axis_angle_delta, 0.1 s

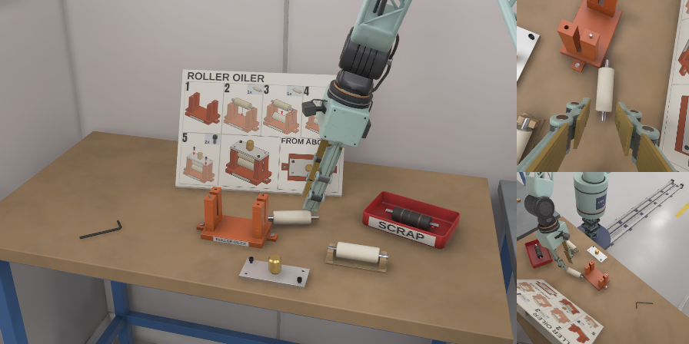R 499 -642 79, 26 2 -97, 25 -97 5, 42. Camera 301 475 721, 25 -85 -46, -96 -28 0

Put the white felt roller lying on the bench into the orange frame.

position: 2.2 0.5 0.0; rotation: -0.02 -0.29 0.96 3.6
